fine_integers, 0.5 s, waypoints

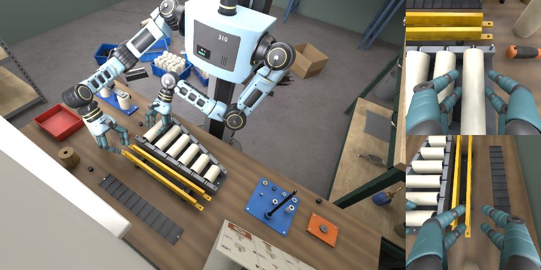R 562 -110 890, -1 57 -82, 100 1 0, 26, tips 19 -21 131, 19 21 131, -19 21 131, -19 -21 131. L 380 -103 828, 53 1 -85, 0 -100 -1, 49, tips 19 32 131, 19 -33 131, -19 -28 136, -19 28 135. Base. Camera 767 350 1555, -53 -29 -80, -56 83 7
56239,-10995,88986,-18606,-18835,-5873,2648,1857,-2120,13106,1857,2148,13133,-1857,2107,13081,-1857,-2101,13082,37972,-10319,82813,-30137,43,-8656,4873,1857,3221,13126,1857,-3272,13118,-1857,-2769,13551,-1857,2785,13541,0,0,0

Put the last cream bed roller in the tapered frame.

56219,-10987,89000,-18611,-18842,-5869,2650,1858,-2184,13103,1857,2103,13064,-1857,2093,13080,-1857,-2190,13106,38108,-10311,81479,-30156,38,-8667,4894,1857,3294,13050,1857,-3304,13122,-1857,-1711,13382,-1857,1728,13374,-10,22,0
